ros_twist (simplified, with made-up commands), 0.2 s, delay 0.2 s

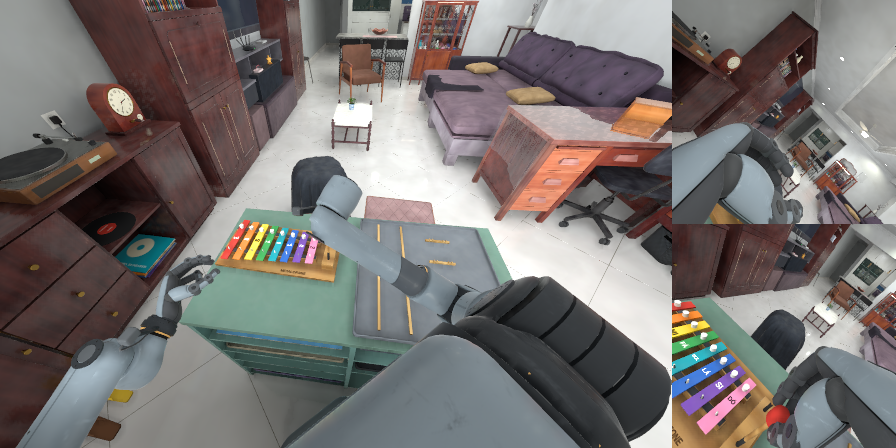R 516 -259 202, 2 5 -100, 89 -46 -1, 18, tips 15 27 124, 25 61 126, 6 61 124, -14 43 56. L 547 61 206, 17 -99 0, -98 -17 -8, 26, tips 17 -26 124, 25 -68 124, 6 -68 125, -13 -40 66. Base. Head -32 46. Camera 118 -42 681, 59 -37 -72, -53 -85 0

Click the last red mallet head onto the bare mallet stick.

right_twist: {linear: {x: 0.000, y: 0.000, z: 0.000}, angular: {x: 0.00, y: 0.00, z: 0.00}}
right_gripper: {position: 0.033}
right_thumb: {thumb_x: 0.004, thumb_y: -0.031, thumb_z: -0.005}
right_index: {index_x: 0.006, index_y: 0.039, index_z: -0.005}
right_middle: {middle_x: 0.000, middle_y: 0.034, middle_z: 0.000}
right_ring: {ring_x: -0.001, ring_y: -0.006, ring_z: 0.018}
left_twist: {linear: {x: 0.000, y: 0.000, z: 0.000}, angular: {x: 0.00, y: 0.00, z: 0.00}}
left_gripper: {position: 0.026}
left_thumb: {thumb_x: 0.000, thumb_y: 0.000, thumb_z: 0.000}
left_index: {index_x: 0.000, index_y: 0.000, index_z: 0.000}
left_middle: {middle_x: 0.000, middle_y: 0.000, middle_z: 0.000}
left_ring: {ring_x: 0.000, ring_y: 0.000, ring_z: 0.000}
cmd_vel: {linear: {x: 0.000, y: 0.000}, angular: {z: 0.00}}
head: {pan: 0.00, tilt: 0.00}
